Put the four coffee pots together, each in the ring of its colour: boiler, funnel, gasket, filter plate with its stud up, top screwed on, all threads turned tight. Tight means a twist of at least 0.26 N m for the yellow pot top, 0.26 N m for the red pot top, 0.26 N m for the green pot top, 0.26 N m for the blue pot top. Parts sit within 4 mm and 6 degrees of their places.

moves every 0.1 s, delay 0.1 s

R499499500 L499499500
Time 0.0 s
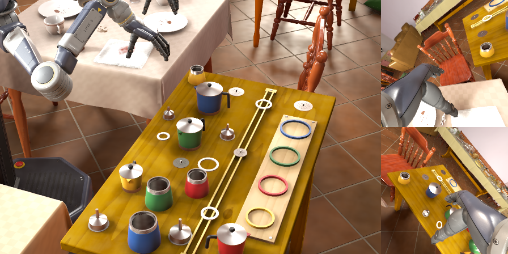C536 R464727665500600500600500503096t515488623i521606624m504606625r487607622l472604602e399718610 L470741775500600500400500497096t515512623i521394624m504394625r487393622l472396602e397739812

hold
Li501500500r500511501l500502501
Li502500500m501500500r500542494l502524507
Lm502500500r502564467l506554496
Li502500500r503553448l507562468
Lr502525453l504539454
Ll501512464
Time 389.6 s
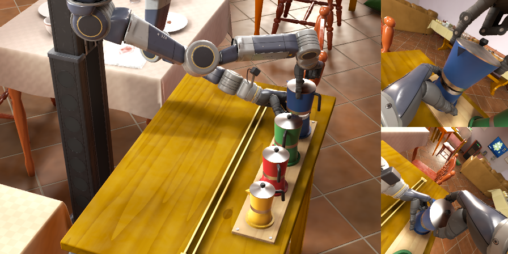C536 R584743642500600500533500594081t515502624i524598625m506598625r490543556l478541551e503693599 L582774644553548430420500439096t515509624i524396625m506396625r490459566l478461559e468741706

hold
Rt504548491
hold
hold
R498499499 L501499501
R499500498 L503499501
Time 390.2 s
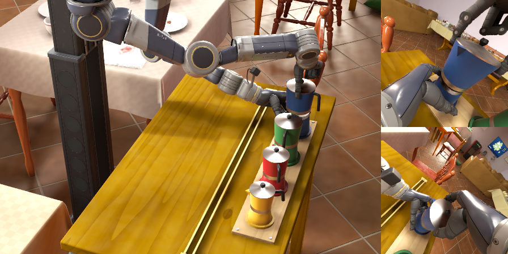C536 R583743642500600500533500594081t516502624i524598625m506598625r490543556l478541551e503694598 L582774644553548430420500439096t515509624i524396625m506396625r490459566l478461559e468741706

R499501498 L502499501500500499500
R499500499501500500500
R498500499
hold
R497500500
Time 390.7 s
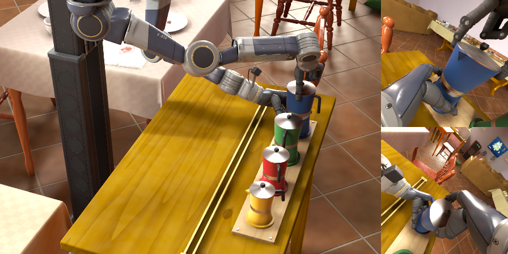C536 R584744641500600500533500594081t516502624i524598625m506598625r490543556l478541551e503693599 L583774644553548430420500439096t515509624i524396625m506396625r490459566l478461559e469741706

R497502500
R498503500
R499502500
R498501500
hold
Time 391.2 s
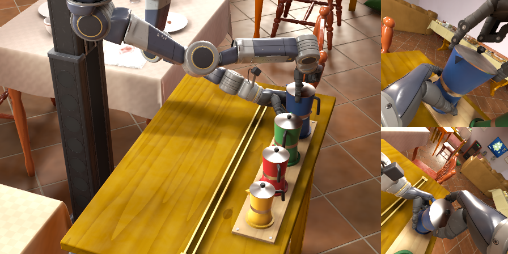C536 R584746641500600500533500594081t516502624i524598625m506597625r490543556l478541551e503694599 L583774644553548430420500439096t515509624i524396625m506396625r490459566l478461559e469741706

hold
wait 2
Lt500494500i500504500m500505500
hold
Lt500494500i500504500m500505500
Rt501548491m501476498 Lt500495500i500505500m500505500
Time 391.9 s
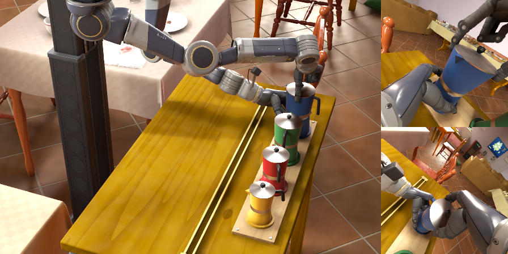C536 R584746641500600500533500594081t516502624i524598625m506598625r490543556l478541551e503694599 L583774644553548430420500439090t515505624i524400626m506400625r490459566l478461559e469741706

Lt500494500i500505500m500505500
Lt500494500i500505500m500505500
Lt500494500i500505500m500505500
Lt500499500i500505500m500505500
Li500505500m500505500
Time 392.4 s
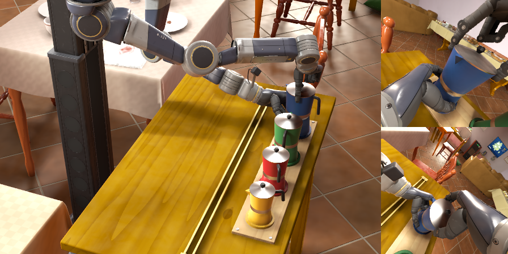C536 R584746641500600500533500594081t515502624i524598625m506598625r490543556l478541551e503694599 L583774644553548430420500439077t515498624i524407625m506407625r490459566l478461559e469741706

Li500505500m501500500
Lt500493501i500502500m500502500
Lt501478500i499508500m500509499r500500498l501500499
Lt502464497i499515500m499516498r500500497l501500497
Lt502458494i499519499m500519497
Lt502460494r500500497
Rt504548491i497474501 Lt502459493i498520499m500519497r500500497l500500498
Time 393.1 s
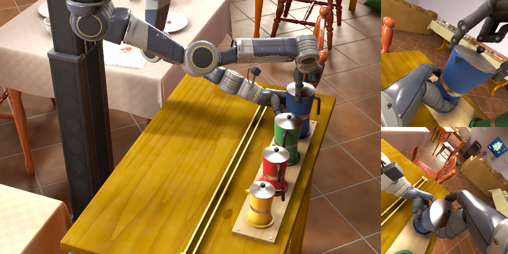C536 R583746641500600500533500594081t515502624i524598625m506598625r490543556l478541551e503694599 L583774644553548430420500439071t515496625i524412625m506410625r490459564l479460557e469741706

L500499500l500500498
Lt502460493r500500497l500499498
hold
R499500499500506500500 Lr500499497l500499498
R498500499500518501500
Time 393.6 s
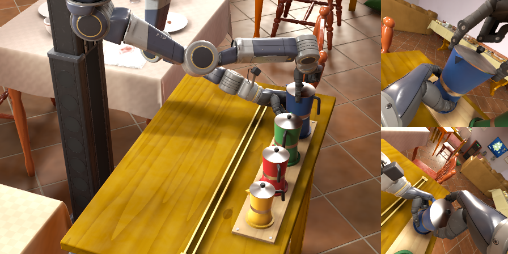C536 R584746641500600500534500594081t515502624i524598625m506598625r490543556l478541551e503694599 L583774644553548430420500439071t515496624i524411626m506410625r490460559l479460554e469741706

R497499500500527501500
R497499501500531500500e482530490 Lr499499498l500499498
R497498501500538500500e479535505
R497498501500545500500e479534518
R497499501499549500500
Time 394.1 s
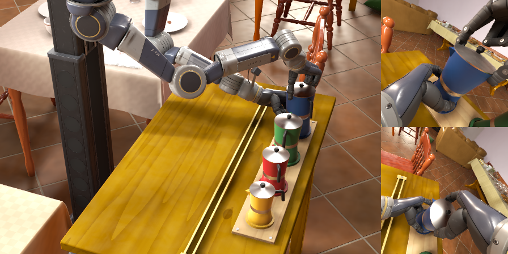C536 R583746641500600501580500560081t515502624i524598625m506598625r490543556l478541551e495709595 L583774644553548430420500440071t515496624i524412626m506410625r490458556l478458551e469741706

R498499501499550501500
R498499501499551501500
R498499501499553501500
R498499502499554501500
R499499502499555501500
